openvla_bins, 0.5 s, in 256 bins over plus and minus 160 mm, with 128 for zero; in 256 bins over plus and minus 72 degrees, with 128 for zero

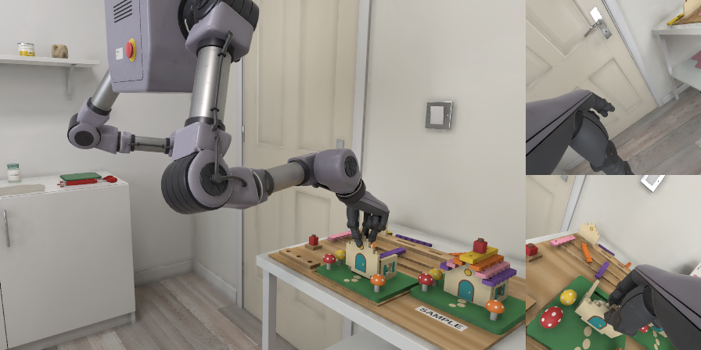R 236 155 949, 3 98 22, 81 -15 57, 2, tips 15 37 123, 21 54 125, 5 54 125, -12 42 56, -28 40 51. L -203 64 1517, -2 98 19, -81 10 -58, 96, tips 15 12 123, 26 -105 124, 5 -106 125, -16 -106 122, -40 -102 103. Base. Camera 1237, 1 -98 -18

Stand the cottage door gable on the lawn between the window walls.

130 129 131 128 125 129 0 128 128 128 128 128 128 128 128 128 128 128 128 128 128 128 128 128 128 128 128 128 255 128 128 128 128 128 128 128 128 128 128 128 128 128 128 128 128 128 128
